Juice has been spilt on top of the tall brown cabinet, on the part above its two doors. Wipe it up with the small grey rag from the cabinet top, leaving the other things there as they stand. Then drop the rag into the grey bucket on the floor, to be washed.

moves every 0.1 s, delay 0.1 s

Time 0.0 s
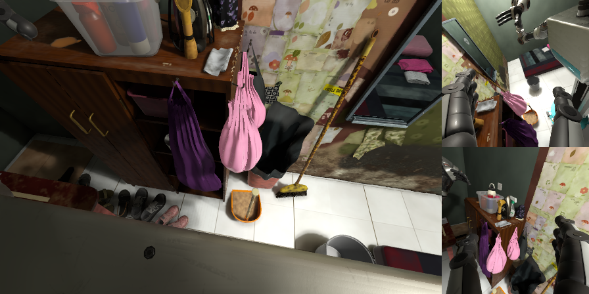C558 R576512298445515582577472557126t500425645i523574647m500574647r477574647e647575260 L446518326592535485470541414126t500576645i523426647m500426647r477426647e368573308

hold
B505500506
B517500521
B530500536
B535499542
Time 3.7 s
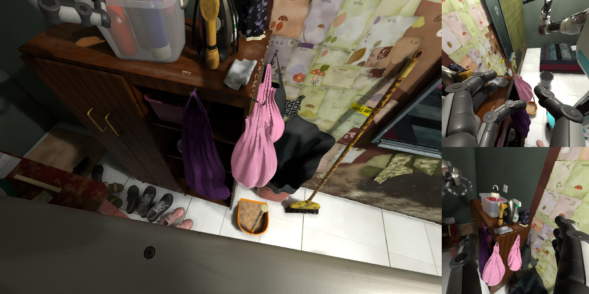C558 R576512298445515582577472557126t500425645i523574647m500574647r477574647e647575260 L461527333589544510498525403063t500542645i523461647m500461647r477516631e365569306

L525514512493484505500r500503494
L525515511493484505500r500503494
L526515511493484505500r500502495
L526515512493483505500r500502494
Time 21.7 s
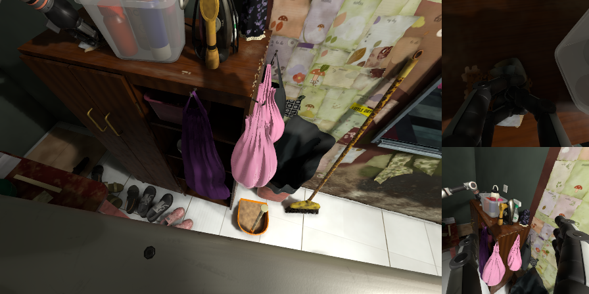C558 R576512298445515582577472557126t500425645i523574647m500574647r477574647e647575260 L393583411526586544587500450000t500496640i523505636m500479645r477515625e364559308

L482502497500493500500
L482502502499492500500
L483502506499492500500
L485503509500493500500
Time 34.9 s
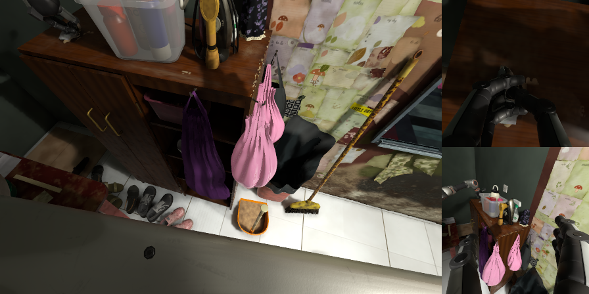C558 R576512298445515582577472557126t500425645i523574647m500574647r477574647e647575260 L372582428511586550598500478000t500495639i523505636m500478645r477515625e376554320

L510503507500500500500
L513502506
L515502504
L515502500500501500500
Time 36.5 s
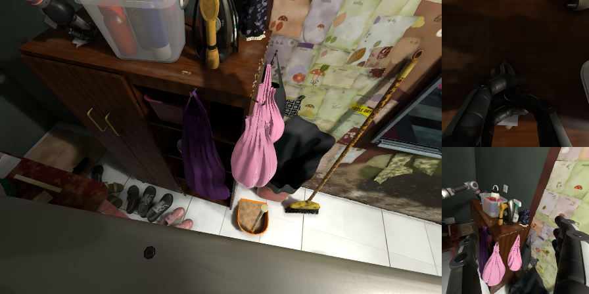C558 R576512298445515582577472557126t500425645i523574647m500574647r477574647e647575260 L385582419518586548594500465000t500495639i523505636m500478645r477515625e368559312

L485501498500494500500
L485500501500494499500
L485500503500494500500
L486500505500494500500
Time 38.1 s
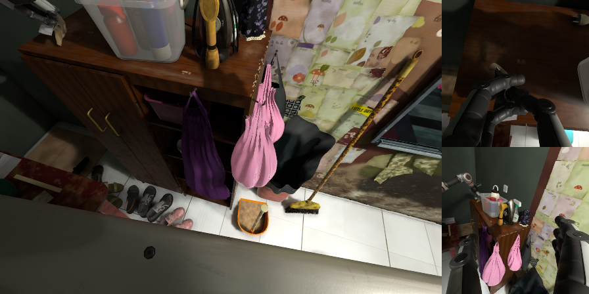C558 R576512298445515582577472557126t500425645i523574647m500574647r477574647e647575260 L372565407515584552596501472000t500495639i523505636m500478645r477515625e360552303

L500485449501508498500
L501487450501508498500
L501487453501507499500
L501489462501506499500
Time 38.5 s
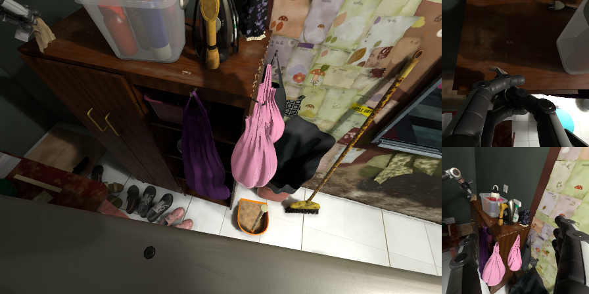C558 R576512298445515582577472557126t500425645i523574647m500574647r477574647e647575260 L372558386521583552593501462000t500495639i523505636m500478645r477515625e349550284

L501492472501505499500
L501497486
L500500496
hold
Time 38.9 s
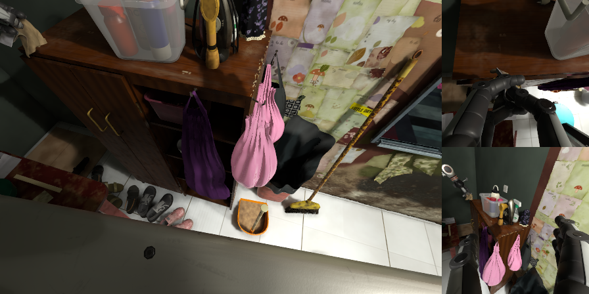C558 R576512298445515582577472557126t500425645i523574647m500574647r477574647e647575260 L372556379523582552591501458000t500495639i523505636m500478645r477515625e346547276

L500501501499500499500
L500500500
hold
hold
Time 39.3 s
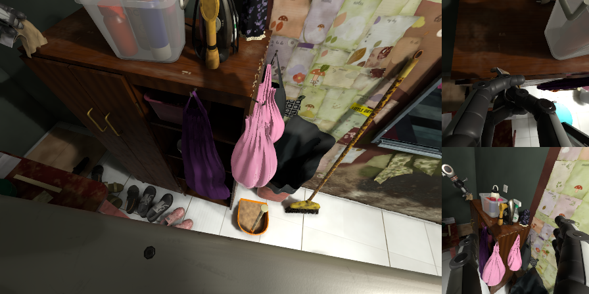C558 R576512298445515582577472557126t500425645i523574647m500574647r477574647e647575260 L372556378524582551591499458000t500495639i523505636m500478645r477515625e346547276

hold
hold
hold
hold
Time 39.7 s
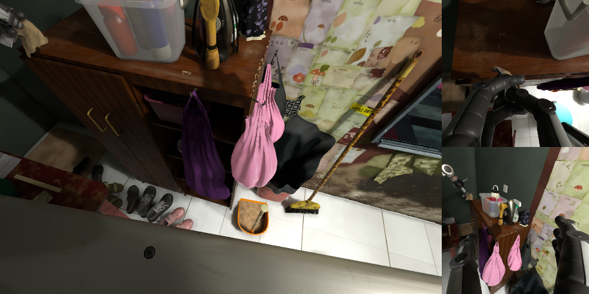C558 R576512298445515582577472557126t500425645i523574647m500574647r477574647e647575260 L372556378524582551591499458000t500495639i523505636m500478645r477515625e346547276

hold
hold
hold
hold
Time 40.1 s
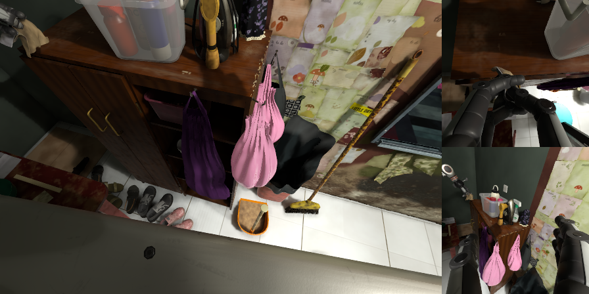C558 R576512298445515582577472557126t500425645i523574647m500574647r477574647e647575260 L372556378524582551591499458000t500495639i523505636m500478645r477515625e346547276

hold
hold
L510501492500499500500
L522502484500497501500
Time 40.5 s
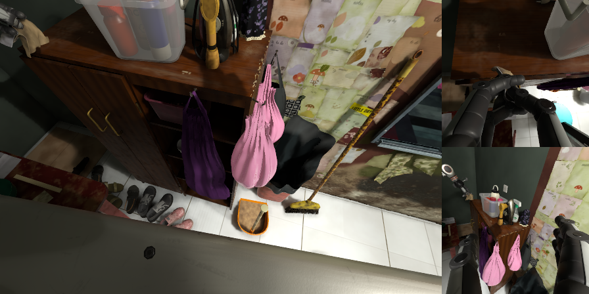C558 R576512298445515582577472557126t500425645i523574647m500574647r477574647e647575260 L374557377524582552591499459000t500495639i523505636m500478645r477515625e346546274

L532503476499496501500
L539503472499495500500
L543502471499494500500
L545501472499493500500
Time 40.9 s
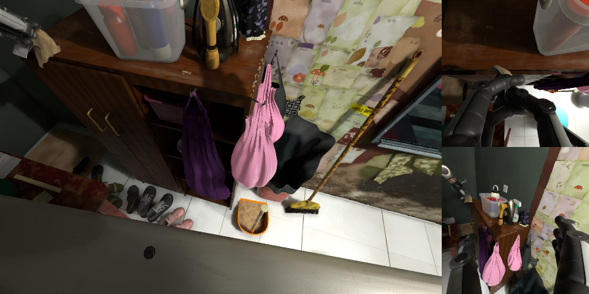C558 R576512298445515582577472557126t500425645i523574647m500574647r477574647e647575260 L390558366518583553594501466000t500495639i523505636m500478645r477515625e344543268

L546501474499493500500
L547499476499493500500
L549497478498492500500
L550496480498491500500
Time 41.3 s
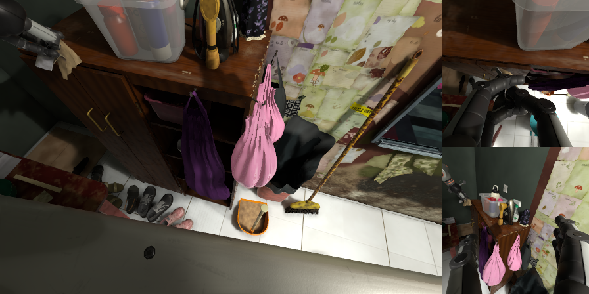C558 R576512298445515582577472557126t500425645i523574647m500574647r477574647e647575260 L410557355512584554597501478000t500495639i523505636m500478645r477515625e347547277

L550494482499491500500e524512559
L550492483499491500500e530501561
Re500501500 L551490485499490500500e537488560
L552489487499490500500e541474556
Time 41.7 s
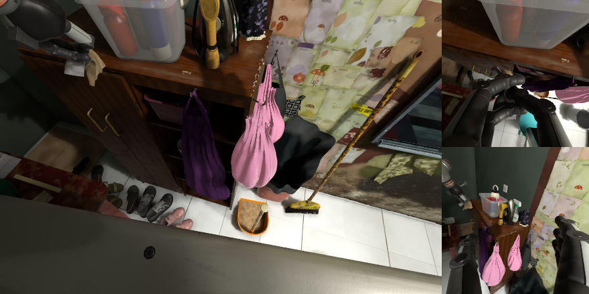C558 R576511298445515582577472557126t500425645i523574647m500574647r477574647e647575260 L432554347504584554600500492000t500495639i523505636m500478645r477515625e360547302

L552488489499490500500e545465550
L552487490500489500500e548458543
L551486492500489500500e551453535
L551485492500489499500e552451526
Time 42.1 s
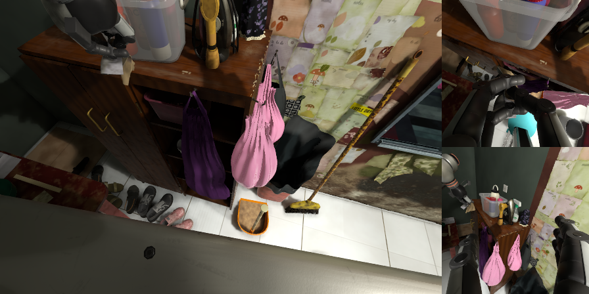C558 R576512298445515582577472557126t500425645i523574647m500574647r477574647e647575260 L454549343495584554600501508000t500495639i523505636m500478645r477515625e381530321

L549486492500489499500e551450517
L545487493500490499500e547451507
L536489495500493499500e537459500
L526492496500495499500e527471498
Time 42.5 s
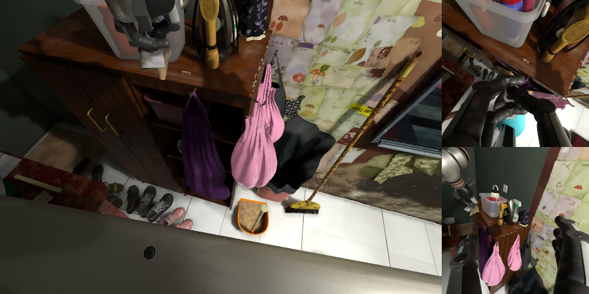C558 R576512298445515582577472557126t500425645i523574647m500574647r477574647e647575260 L473543340487584553597501523000t500495639i523505636m500478645r477515625e400509326

L513496498e515485498
hold
hold
L499500500
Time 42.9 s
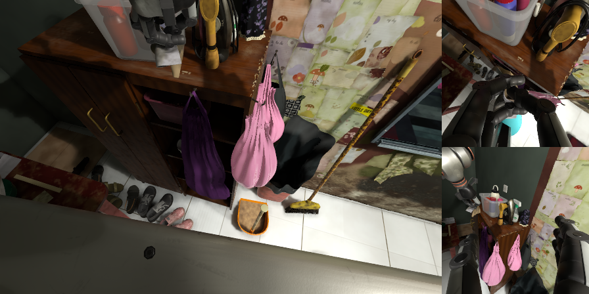C558 R576512298445515582577472557126t500425645i523574647m500574647r477574647e647575260 L477542340486584553597500525000t500495639i523505636m500478645r477515625e405505325

hold
B500500498
B500500493
B500500486
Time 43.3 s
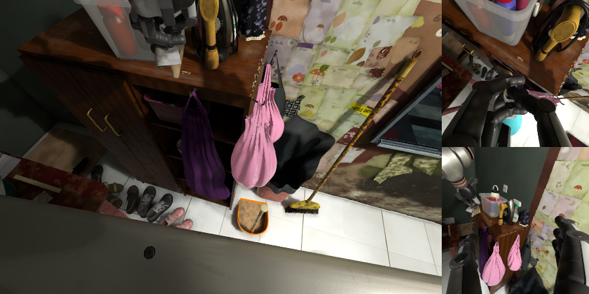C558 R576512298445515582577472557126t500425645i523574647m500574647r477574647e647575260 L477542340487584553597500525000t500495639i523505636m500478645r477515625e404505325

B500500480
L501500500 B500500475
B500500469
B500500463
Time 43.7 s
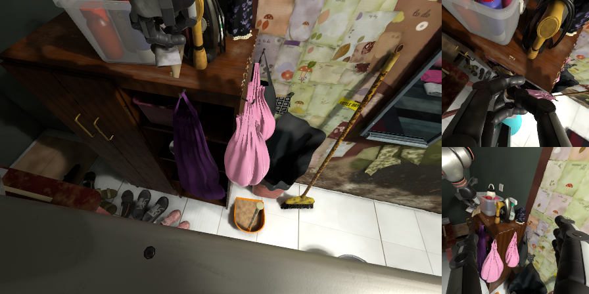C558 R576512298445515582577472557126t500425645i523574647m500574647r477574647e647575260 L477542340487584553597500525000t500495639i523505636m500478645r477515625e404505325

B500500457
B500500452
B500500447
B500500443
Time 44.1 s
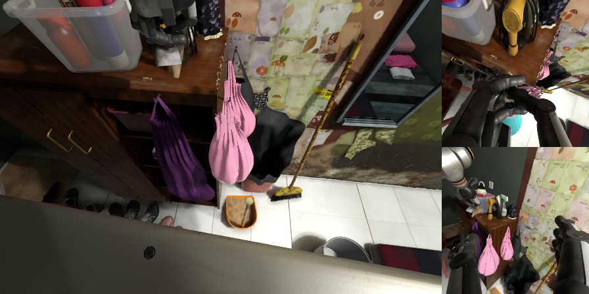C558 R576512298445515582577472557126t500425645i523574647m500574647r477574647e647575260 L477542340487584553597500525000t500495639i523505636m500478645r477515625e405505325

B500500438
B500500434
B500500431
B500500428
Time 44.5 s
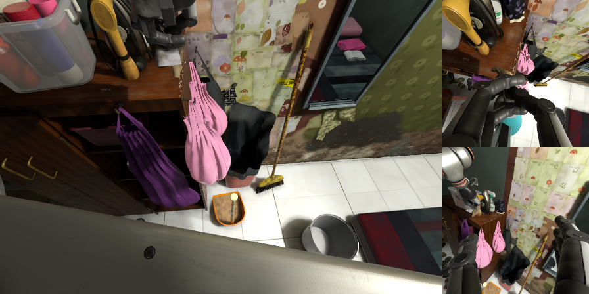C558 R576512298445515582577472557126t500425645i523574647m500574647r477574647e647575260 L477542340487584552597500525000t500495639i523505636m500478645r477515625e404505325

B500500424
B500500421
B500500419
B500500418
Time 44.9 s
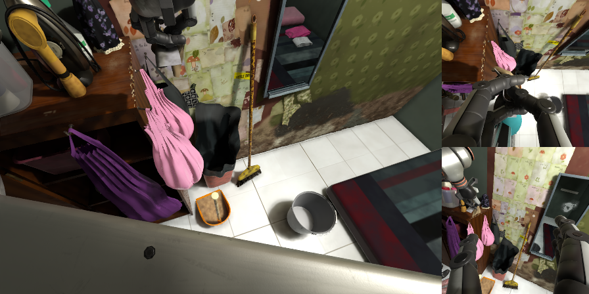C558 R576512298445515582577472557126t500425645i523574647m500574647r477574647e647575260 L477542340487584552597500525000t500495639i523505636m500478645r477515625e404505325

B500500417
B500500416
B500500415
B500500415
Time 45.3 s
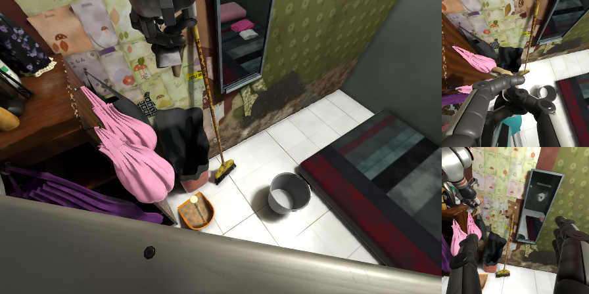C558 R576512298445515582577472557126t500425645i523574647m500574647r477574647e647575260 L477542340487584552597500525000t500495639i523505636m500478645r477515625e404505325

B500500415
B500500416
B500500418
B500500420
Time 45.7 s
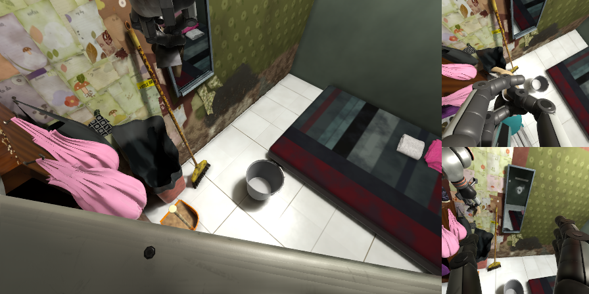C558 R576512298445515582577472557126t500425645i523574647m500574647r477574647e647575260 L477542340487584552597500525000t500495639i523505636m500478645r477515625e404505325

B500500422
B500500424
B500500427
B500500431
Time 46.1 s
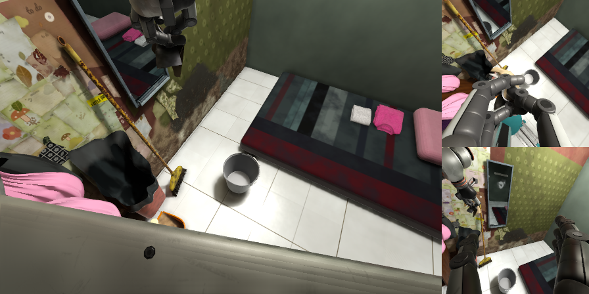C558 R576512298445515582577472557126t500425645i523574647m500574647r477574647e647575260 L477542340487584552597500525000t500495639i523505636m500478645r477515625e404505325

B500500435
B500500439
B500500443
B500500448
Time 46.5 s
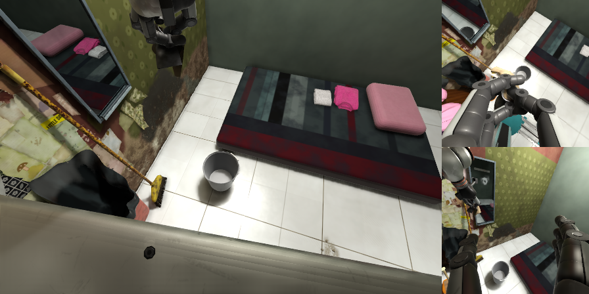C558 R576512298445515582577472557126t500425645i523574647m500574647r477574647e647575260 L477542340487584552597500525000t500495639i523505636m500478645r477515625e404505325

B500500453
B500500458
B500500464
B500500470
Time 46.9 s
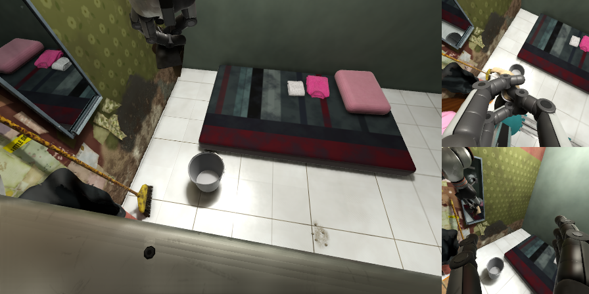C558 R576512298445515582577472557126t500425645i523574647m500574647r477574647e647575260 L477542340486584553597500525000t500495639i523505636m500478645r477515625e404505325

B500500475
B500500481
B500500487
B500500493
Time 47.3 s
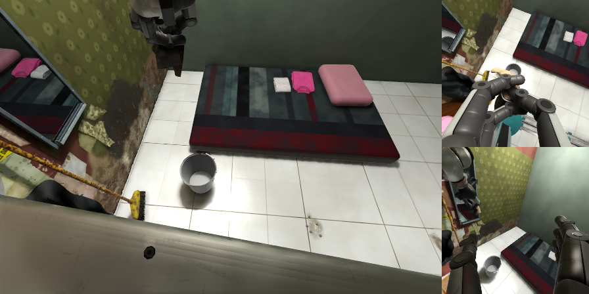C558 R576512298445515582577472557126t500425645i523574647m500574647r477574647e647575260 L477542340487584553597500525000t500495639i523505636m500478645r477515625e404505325

hold
hold
hold
hold
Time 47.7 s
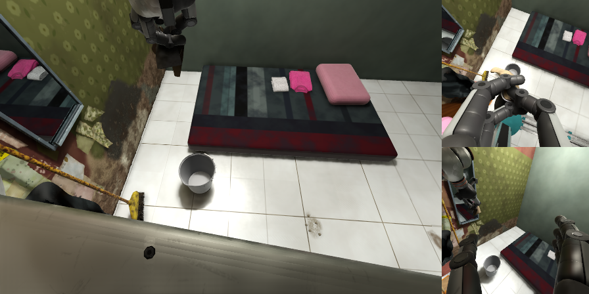C558 R576512298445515582577472557126t500425645i523574647m500574647r477574647e647575260 L477542340487584553597500525000t500495639i523505636m500478645r477515625e404505325

hold
hold
R500502500 L500502500
R500505500e500505500 L500505500e500505500
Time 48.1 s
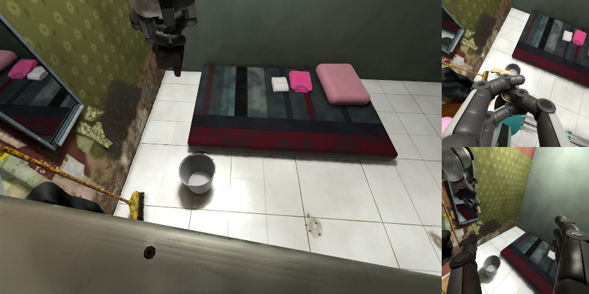C558 R576512298445515582577472557126t500425645i523574647m500574647r477574647e647576260 L477543340487584553597500525000t500495639i523505636m500478645r477515625e404505326

R500508500e501508500 L500508500e500508500
R500511500e501510500 L500510500e500511500
R500514500e500513500 L500513500e500514500
R500517500e500517500 L500517500e500518500
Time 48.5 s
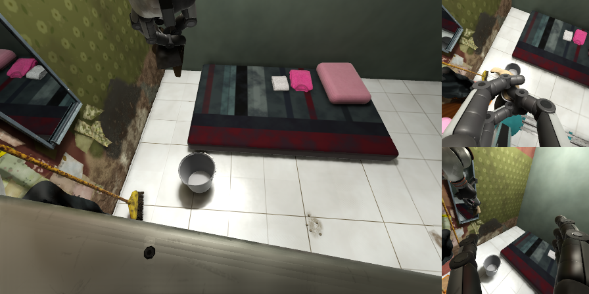C558 R576512298445515582577472557126t500425645i523574647m500574647r477574647e647576260 L477542340487584553597500525000t500495639i523505636m500478645r477515625e404505326

R500520500e500520500 L500520500e500520500
R500523500e499523500 L500523500e500522500
R500525500e498526500 L500526500e500523501
R500524500e498524500 L500524500e500522501
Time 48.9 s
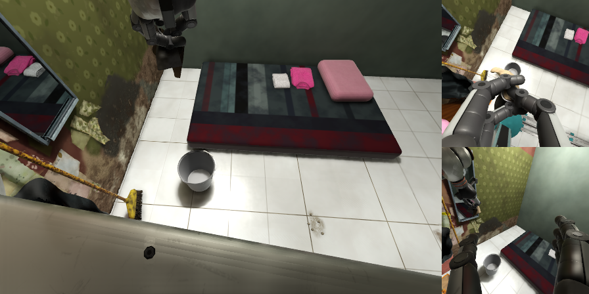C558 R576513298445515582577472557126t500425645i523574647m500574647r477574647e647577260 L477544339487584553597500525000t500495639i523505636m500478645r477515625e404506326

R500522500e499522500 L500522500e500521500
R500520500e500520500 L500520500e500520500
R500520500e500519500 L500519500e500520500
R500520500e500520500 L500520500e500520500
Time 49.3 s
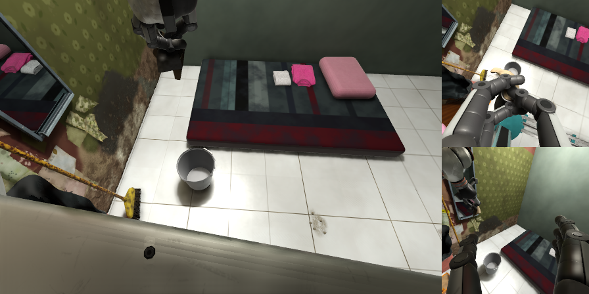C558 R576513298445515582577472557126t500425645i523574647m500574647r477574647e646578260 L477544340487584553597500525000t500495639i523505636m500478645r477515625e404506326

R500519500e501519500 L500519500e500520500
R500519500e501519500 L500520501e500520500
R500521500e500521500 L500521500e500520500
R500521500e500521500 L500520500e500520500
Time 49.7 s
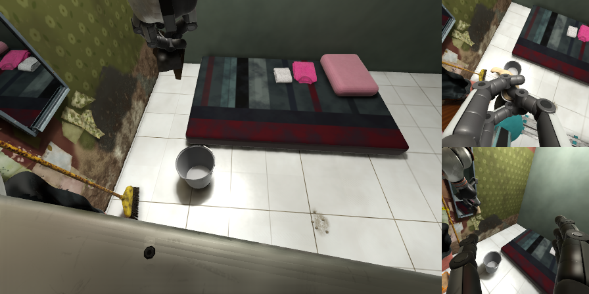C558 R576513298445515582577472557126t500425645i523574647m500574647r477574647e646578260 L477544340487584553597500525000t500495639i523505636m500478645r477515625e404506326

R500519500e501519500 L500519500e500520500
R500520500e500520500 L500521500e500520500
R500521500e500521500 L500521500e500520500
R500520500e500520500 L500520500e500520500
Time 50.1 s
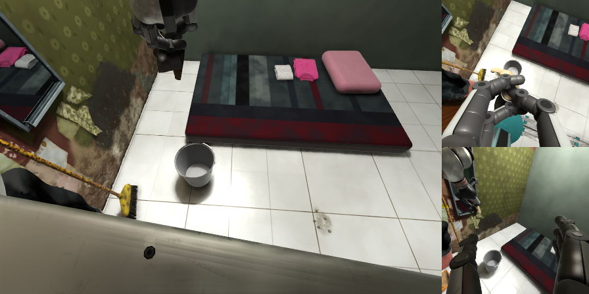C558 R576514298445515582577472557126t500425645i523574647m500574647r477574647e646578260 L477544340487584553597500525000t500495639i523505636m500478645r477515625e404506326

R500519500e500519500 L500519500e500520500
R500519500e500520500 L500519500e500520500
R500520500e500520500 L500519500e500520500
R500520500e500520500 L500520500e500520500
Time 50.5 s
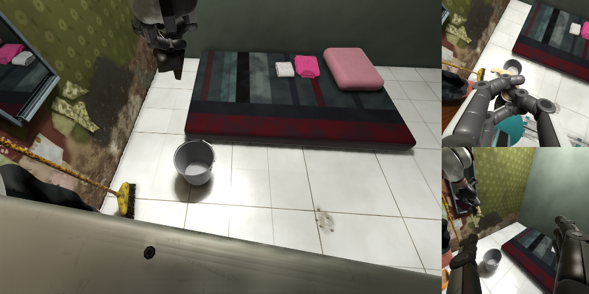C558 R576514298445515582577472557126t500425645i523574647m500574647r477574647e646578260 L477544340487584553597500525000t500495639i523505636m500478645r477515625e404506326

R500520500e500519500 L500520500e500519500
R500519500e500519500 L500519500e500519500
R500519500e500519500 L500519500e500519500
R500519500e500519500 L500519500e500519500
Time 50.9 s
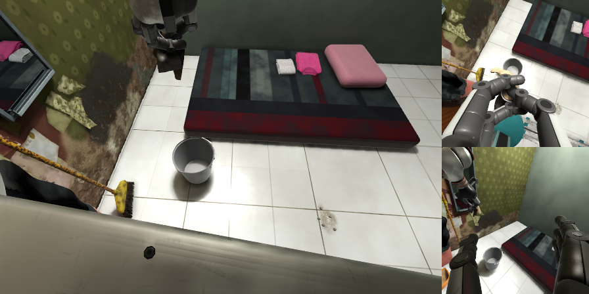C558 R576514298445515582577472557126t500425645i523574647m500574647r477574647e646578260 L477544340487584553597500525000t500495639i523505636m500478645r477515625e404506326

R500519500e500519500 L500519500e500519500
R500517500e501517500 L500517500e500518499
R500519500e501519500 L500519500e500519500
R500520500e500519500 L500519500e500520500
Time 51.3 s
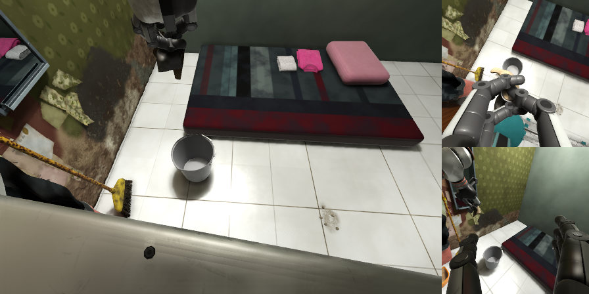C558 R576513298445515582577472557126t500425645i523574647m500574647r477574647e646578260 L477544340487584553597500525000t500495639i523505636m500478645r477515625e404506326

R500520500e500520500 L500520500e500520500
R500520500e500520500 L500521500e500520500
R500521500e500521500 L500521500e500520500
R500520500e500520500 L500520500e500520500
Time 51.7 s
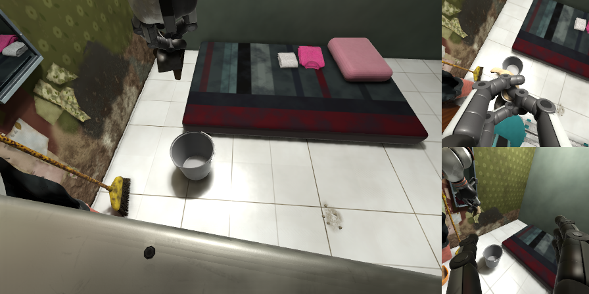C558 R576514298445515582577472557126t500425645i523574647m500574647r477574647e646578260 L477544340487584553597500525000t500495639i523505636m500478645r477515625e404506326

R500519500e500519500 L500519500e500520500
R500520500e500520500 L500519500e500520500
R500520500e500520500 L500520500e500520500
R500519500e501519500 L500519500e500519500
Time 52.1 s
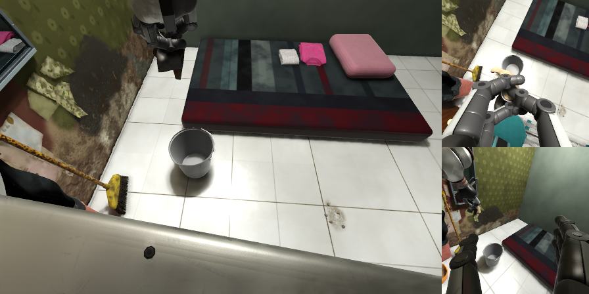C558 R576513298445515582577472557126t500425645i523574647m500574647r477574647e646578260 L477544340487584553597500525000t500495639i523505636m500478645r477515625e404506326

R500519500e501519499 L500519500e500519500
R500520500e500520500 L500520500e500520500
R500520500e500520500 L500520500e500520500
R500518500e501518500 L500518500e500519500
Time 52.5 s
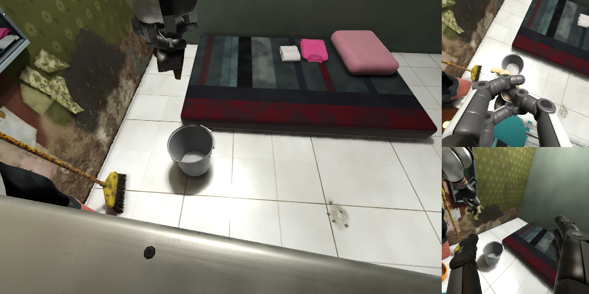C558 R576513298445515582577472557126t500425645i523574647m500574647r477574647e646578260 L477544340487584553597500525000t500495639i523505636m500478645r477515625e404506326

R500515500e502514500 L500515500e500517499
R500512500e503511500 L500512500e501515498
R500509500e502509500 L500509500e500511499
R500506500 L500506499e500506500
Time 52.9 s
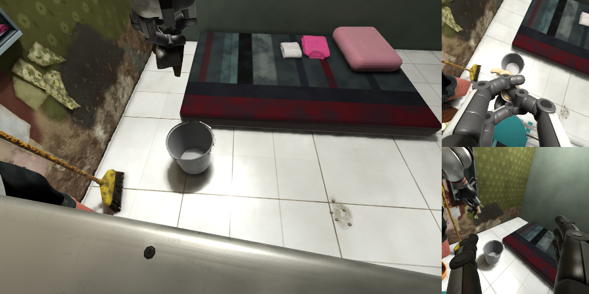C558 R576511298445515582577472557126t500425645i523574647m500574647r477574647e647575260 L477542340487584553597500525000t500495639i523505636m500478645r477515625e404505325

hold
L500501500
hold
hold
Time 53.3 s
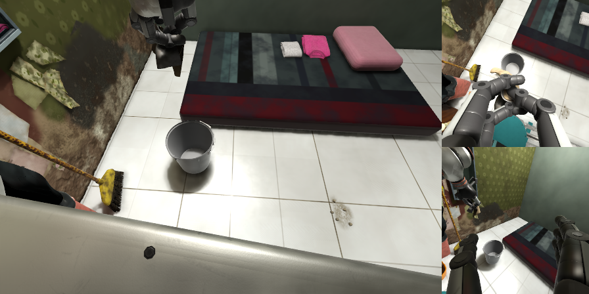C558 R576512298445515582577472557126t500425645i523574647m500574647r477574647e647575260 L477542340487584553597500525000t500495639i523505636m500478645r477515625e404505325

hold
hold
hold
L499512505e495498497
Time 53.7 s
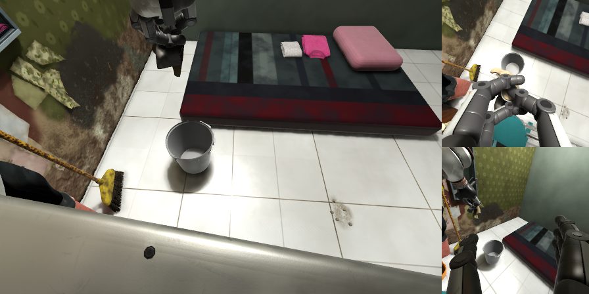C558 R576512298445515582577472557126t500425645i523574647m500574647r477574647e647575260 L477542340487584553597500525000t500495639i523505636m500478645r477515625e404505325

L498525510e491495493
L496536515500501500500e489494492
L495542518e490501497
L494546519499501500500e492513504
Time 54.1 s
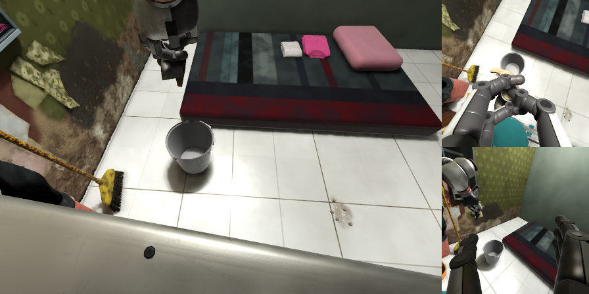C558 R576512298445515582577472557126t500425645i523574647m500574647r477574647e647576260 L476557346487584553597500524000t500495639i523505636m500478645r477515625e401504323

L495548520499501499500
L495548521
L495547520500502500500
L495547520
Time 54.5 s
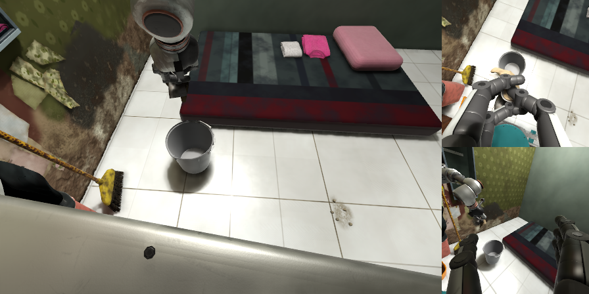C558 R576512298445515582577472557126t500425645i523574647m500574647r477574647e647575260 L473577355488584552597500522000t500495639i523505636m500478645r477515625e399515328

L495548520
L495548520500501499500
L495548520
L494547520500501500500
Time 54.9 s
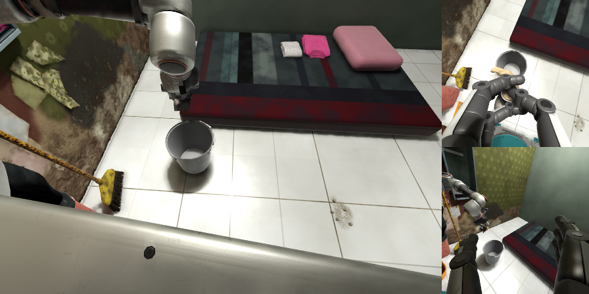C558 R576512298445515582577472557126t500425645i523574647m500574647r477574647e647575260 L471599364489585552598500521000t500495639i523505636m500478645r477515625e398527331

L495547520500502500500
L495548521
L495548520
L494547520500501499500
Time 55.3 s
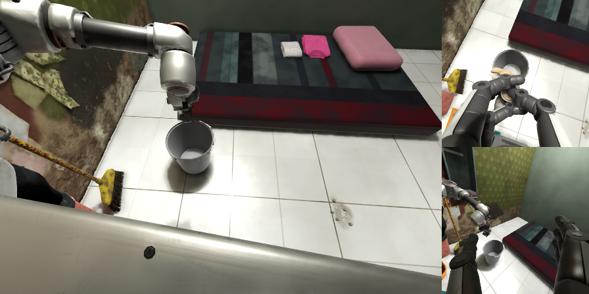C558 R576512298445515582577472557126t500425645i523574647m500574647r477574647e647575260 L469620372489585552598501520000t500495639i523505636m500478645r477515625e398540334

L494547520
L494548519500501500500
L494548519e507525503
L494548519e510524503
